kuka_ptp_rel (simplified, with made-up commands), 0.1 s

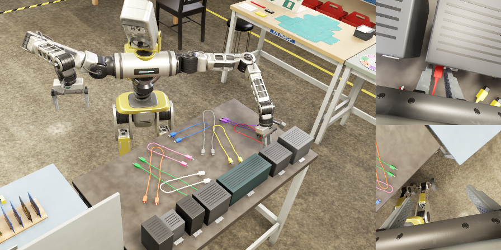R joints -2 119 25 114 125 -97 33, 321 -338 338, 0 0 -100, 0 -100 0, 110. L joints 98 90 -115 91 79 -57 34, 399 571 60, 27 15 -95, 49 -87 0, 26. Torso joints 447. Base. Camera 1575 -191 1289, -73 21 -65, 21 97 8

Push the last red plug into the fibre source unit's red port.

L: PTP_REL {A1 0.78, A2 2.44, A3 1.54, A4 2.38, A5 -0.62, A6 -1.96, A7 -0.86}
